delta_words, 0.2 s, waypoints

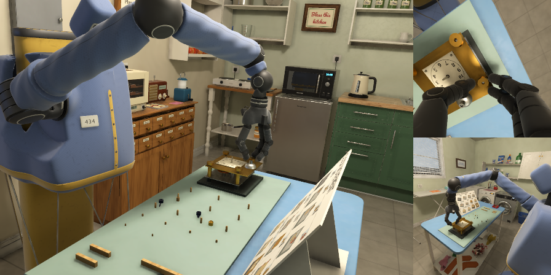R 194 364 1145, -1 100 0, 88 1 48, 26, tips 0 -25 176, 15 22 177, -15 23 178. Base. Camera 472, 2 26 96, 100 -8 0

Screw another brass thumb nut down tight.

R right 1 near 1 ccw 24 open 2t500500500i500502500m500501500 B500500500
